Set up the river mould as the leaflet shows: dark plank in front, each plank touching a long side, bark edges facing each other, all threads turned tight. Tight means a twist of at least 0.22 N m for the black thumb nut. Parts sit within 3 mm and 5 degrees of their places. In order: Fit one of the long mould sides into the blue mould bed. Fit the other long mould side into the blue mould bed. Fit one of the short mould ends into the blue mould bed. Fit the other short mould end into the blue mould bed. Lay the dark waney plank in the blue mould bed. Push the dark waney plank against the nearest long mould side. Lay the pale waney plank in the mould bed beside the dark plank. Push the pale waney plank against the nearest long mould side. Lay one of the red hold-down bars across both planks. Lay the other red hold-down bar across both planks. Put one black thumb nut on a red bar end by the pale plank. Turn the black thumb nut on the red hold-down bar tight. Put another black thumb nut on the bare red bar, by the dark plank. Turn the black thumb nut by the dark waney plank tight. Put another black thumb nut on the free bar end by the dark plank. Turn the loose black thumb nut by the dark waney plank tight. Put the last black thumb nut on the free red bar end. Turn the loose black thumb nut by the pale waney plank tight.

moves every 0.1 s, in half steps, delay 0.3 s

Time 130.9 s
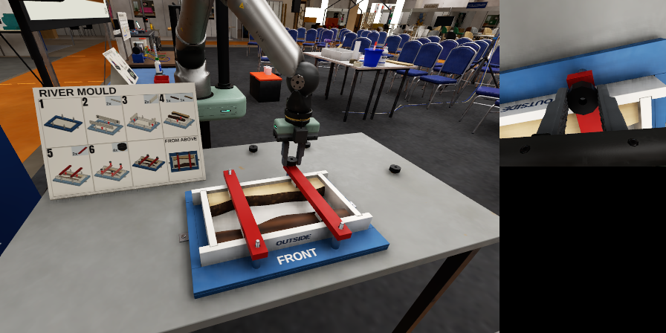C532 R532584394500600500600500495031e474469433

R500500500500612500500
R500500500500610502500
R500500500500610502500
R500500500500610500500
R500500500500610500500
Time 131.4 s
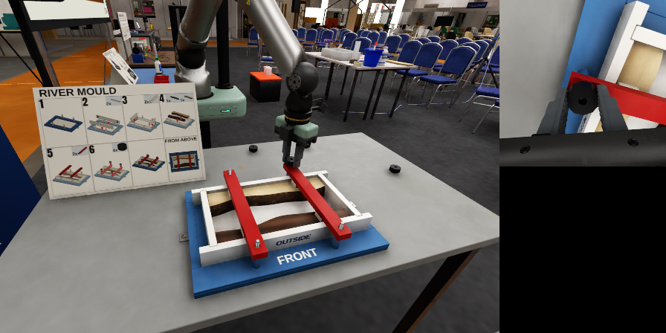C532 R532584394500600500544500410031e482466440

R500500500500612500500e537500529
R500500500500610500500
R500500500500610500500
R500500500500610500500
R500500500500612500500
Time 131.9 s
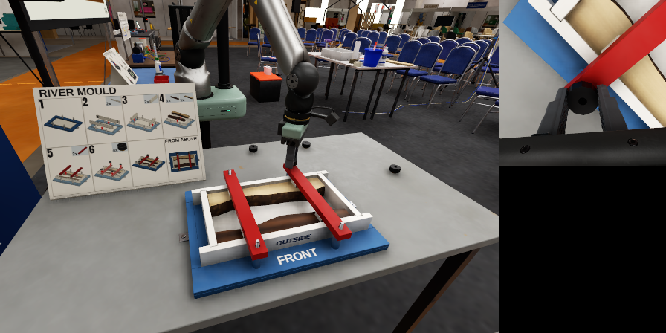C532 R532585394500600500443500418031e491465448

R500500500500612500500
R500500500500610500500
R500500500500610500500
R500500500500610500500
R500500500500610500500
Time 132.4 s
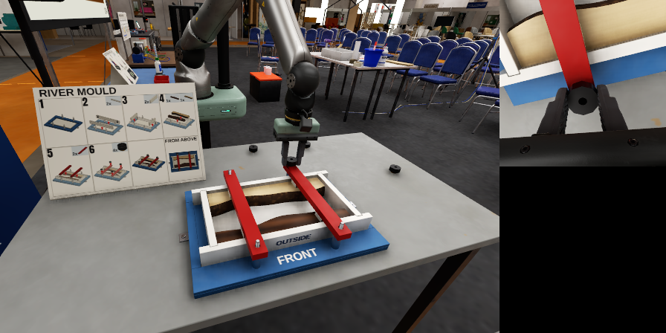C532 R532585394500600500400500509031e499467454

R500500500500610500500e535516529
R500500500500612500500
R500500500500612500500
R500500500500610500500
R500500500500610500500
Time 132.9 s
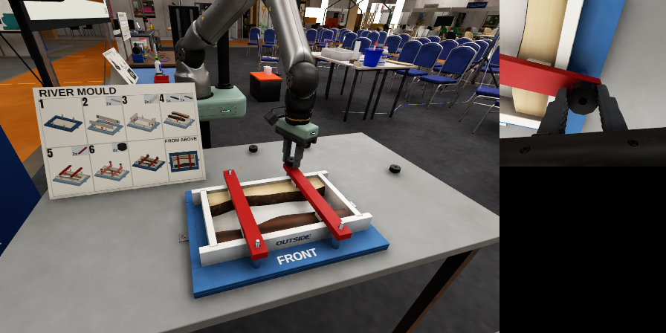C532 R532585394500600500460500591031e508471461

R500500500500610500500
R500500500500612500500
R500500500500612500500
R500500500500606500500
R500500500500582500500e523524519
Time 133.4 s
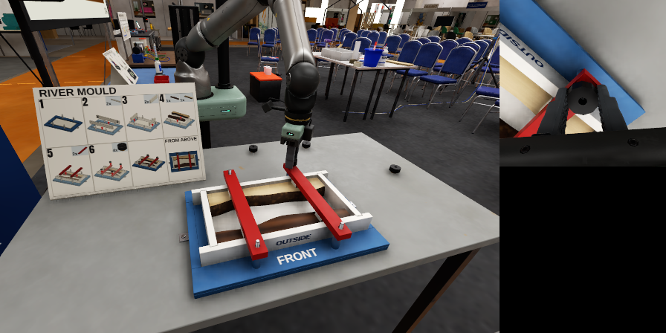C532 R532585394500600500560500580031e515476468

R500500500500554500500
R500500500500528500500
hold
R500500500500506500500
hold
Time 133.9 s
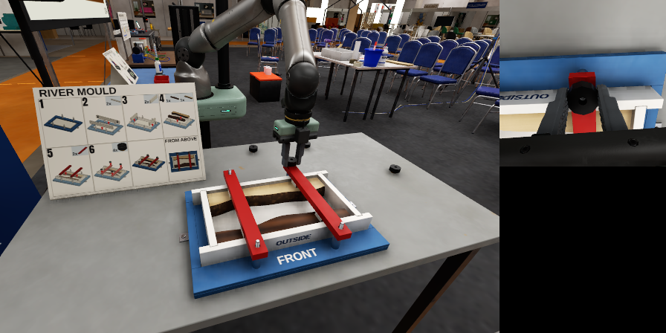C532 R532585394500600500596500529031e520481471

hold
R500500500500504500521
R500498500
hold
hold
hold
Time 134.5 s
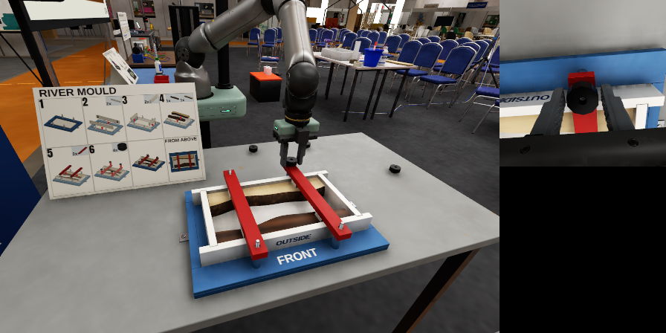C532 R532585394500600500596500528052e520481471

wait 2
R500480500
R500464502
R501462504500496500500
R501472506502492502500
R504484516504478501500
